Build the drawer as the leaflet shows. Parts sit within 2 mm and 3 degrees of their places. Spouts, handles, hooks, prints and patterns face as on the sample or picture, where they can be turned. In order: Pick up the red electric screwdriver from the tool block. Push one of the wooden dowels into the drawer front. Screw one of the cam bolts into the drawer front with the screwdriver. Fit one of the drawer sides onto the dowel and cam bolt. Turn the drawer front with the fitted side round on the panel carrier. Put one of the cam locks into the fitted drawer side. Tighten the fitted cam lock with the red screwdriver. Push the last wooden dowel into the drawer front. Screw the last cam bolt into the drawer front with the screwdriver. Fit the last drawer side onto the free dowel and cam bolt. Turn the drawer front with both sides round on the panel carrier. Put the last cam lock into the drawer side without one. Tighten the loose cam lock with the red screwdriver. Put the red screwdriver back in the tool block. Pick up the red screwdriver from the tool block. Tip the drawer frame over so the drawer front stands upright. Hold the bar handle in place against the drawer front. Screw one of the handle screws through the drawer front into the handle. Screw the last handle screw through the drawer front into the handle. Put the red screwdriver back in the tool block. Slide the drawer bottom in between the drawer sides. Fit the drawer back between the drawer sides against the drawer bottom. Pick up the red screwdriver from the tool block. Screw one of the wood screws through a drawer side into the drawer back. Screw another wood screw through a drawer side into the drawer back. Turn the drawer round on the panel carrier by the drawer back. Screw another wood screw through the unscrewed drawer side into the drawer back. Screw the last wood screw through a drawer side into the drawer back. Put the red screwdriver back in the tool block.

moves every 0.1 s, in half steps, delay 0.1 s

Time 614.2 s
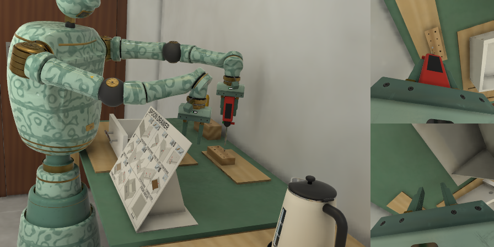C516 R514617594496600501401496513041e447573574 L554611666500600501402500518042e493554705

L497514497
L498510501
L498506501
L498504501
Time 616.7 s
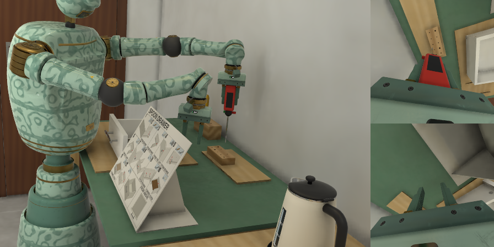C516 R514617594496600501401496513041e447573574 L554599668500600501402500518042e492547704

B498501504
B492505514
B484510529
B476514545
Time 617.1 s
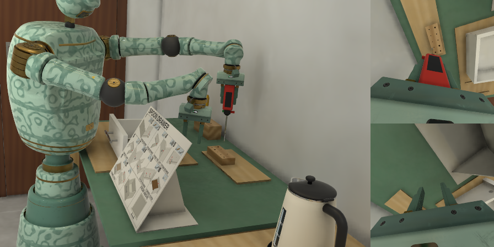C516 R515618602495600501401495509041e448573580 L552599677500600501401500513042e488547712

B470517557
B465520566
B463521570
B461521572
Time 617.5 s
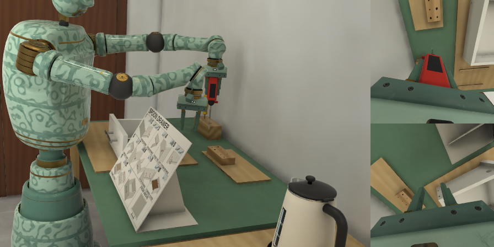C516 R511618641495600500401495490041e451573607 L533599722500600501400500494042e464547744

B463520568
B467519562
B472516553
B479512539
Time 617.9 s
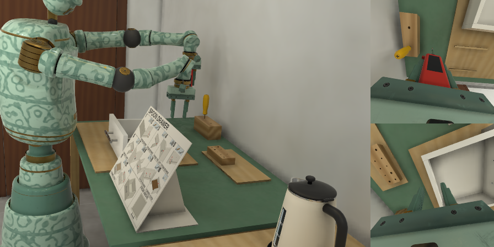C516 R501617675496600499404496473041e448573627 L509599759500600501403500478042e441547765

B488508523
hold
hold
hold
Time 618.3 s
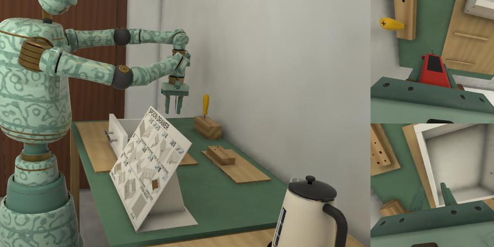C516 R497617686496600499405496468041e446573638 L500599770500600501404500472042e428547775

L498494500502500500500
L496494502
hold
hold
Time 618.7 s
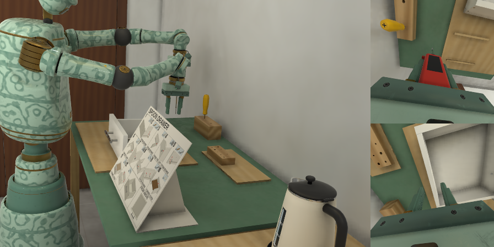C516 R497617686496600499405496468041e446573638 L500599770500600501404500472042e429547775

hold
hold
R498518498500500498500 L492504501492500497500
R499538494500500496500 L488514501485500494500
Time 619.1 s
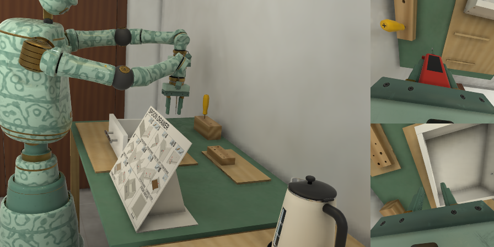C516 R497619686496600499405496468041e446574638 L500599769501600500404501472042e428548776

R499542494500500496500 L484524502477500493500
R498534498 L480528502471498493500
R498520500 L478530500465498490500
L476532499461500488500
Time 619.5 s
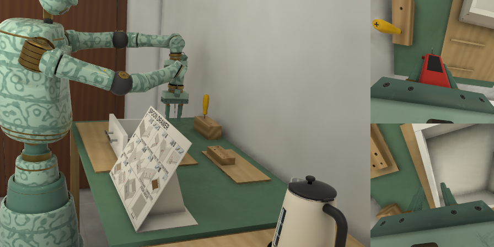C516 R497627685498600499405498468041e445579637 L497606770507598479404501471042e421555789

L476534499461500488500
L476534499461498490500
L478534498461498490500
L476534497461500488500
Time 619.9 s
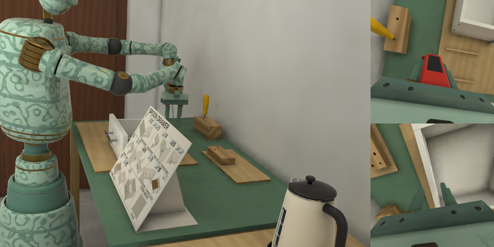C516 R497627685498600499405498468041e445579637 L493612770514589456404501471042e414563798

L474536497461500488500
L472536499463498488500
L470536499463498488500
L468538498461498488500
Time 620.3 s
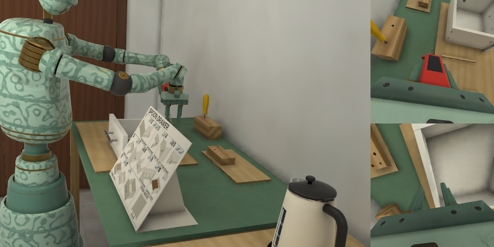C516 R497626685498600499405498468041e445579637 L487621769522571433405501470042e405574804

L466540500461498488500
L464542502463498490500
L459546504463500490500
L456548501461500488500
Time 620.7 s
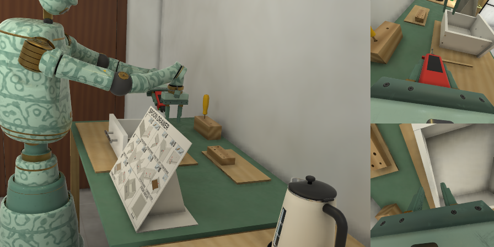C516 R497626685498600499405498468041e445579637 L480630770528548417405501468042e396585805

L453550503463498488500
L452552501465498488500
L461546488471500491500
L475538471477500493500
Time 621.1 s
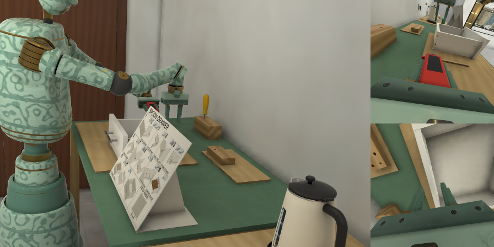C516 R497626685498600499405498468041e445579637 L470642770532518407406500467042e391599800

L494522463
L504510464496502500500
L504500478
L501498490500500500500
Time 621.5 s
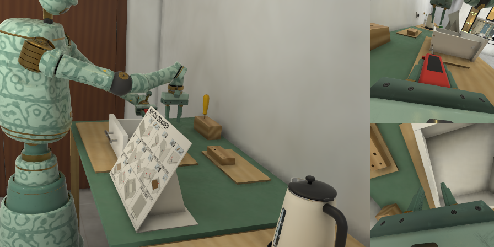C516 R497626685498600499405498468041e445579637 L470646763532512406405500468042e392603796

hold
hold
hold
R498514498
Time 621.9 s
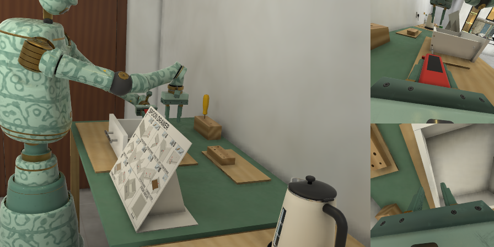C516 R497626685498600499405498468041e445579637 L470646763532513406405500468042e392603796

R500532496
R500542496
R500542496
R498536498
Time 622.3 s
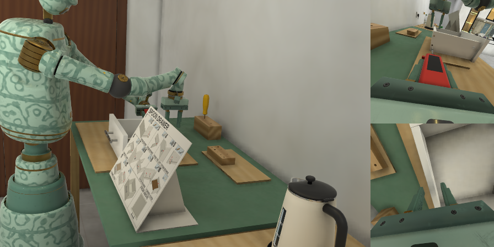C516 R497635684498600499405497468041e444582638 L470646763532513406405500468042e392603796

R498528498
R498516498
R500504498
hold
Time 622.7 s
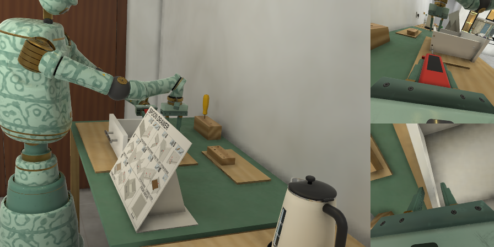C516 R498639684498600499405498468041e443583638 L470646763532513406405500468042e392603796

hold
R498498500502500498460
hold
R500500498500500500500
R498498500
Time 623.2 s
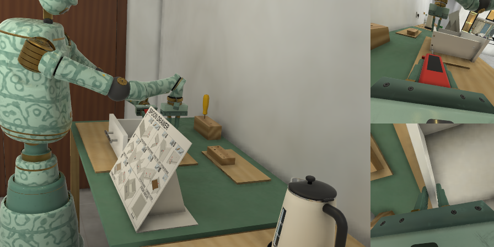C516 R498639684499600500405499468014e443584637 L470646763532513406405500468042e392603796

hold
hold
hold
R500502500 L505490491
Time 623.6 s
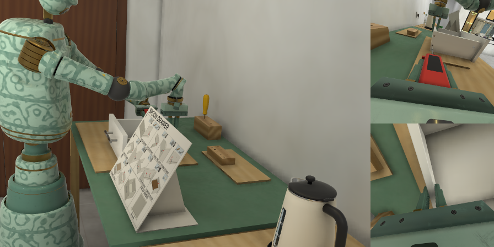C516 R497639684498600500405498468014e443584637 L470646763532513406405500468042e392603796

R500504500 L510484481
L508488485
hold
hold
